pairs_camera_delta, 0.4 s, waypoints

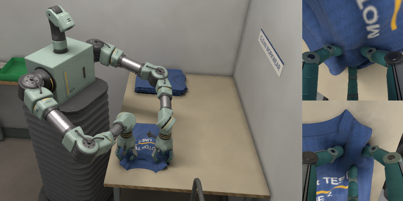R -125 285 1508, -4 81 59, -84 -35 42, 38, tips 0 -27 146, 22 13 147, -24 15 146. L 60 294 1505, -4 81 58, 7 -58 81, 35, tips 0 25 147, 24 -15 147, -20 -11 147. Base. Camera 1936, 4 -81 -58

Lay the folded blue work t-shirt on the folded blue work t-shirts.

R: position x=+3 y=+3 z=+1 rotation rx=-0.1 ry=-0.1 rz=+0.3 grip=-21 thumb thumb_x=+0 thumb_y=+6 thumb_z=+0 index index_x=-6 index_y=-4 index_z=-1 middle middle_x=+5 middle_y=-4 middle_z=+0 | L: position x=-3 y=+3 z=+2 rotation rx=-0.1 ry=+0.0 rz=-0.1 grip=-21 thumb thumb_x=+0 thumb_y=+0 thumb_z=-1 index index_x=-6 index_y=+5 index_z=+0 middle middle_x=+8 middle_y=+4 middle_z=+0
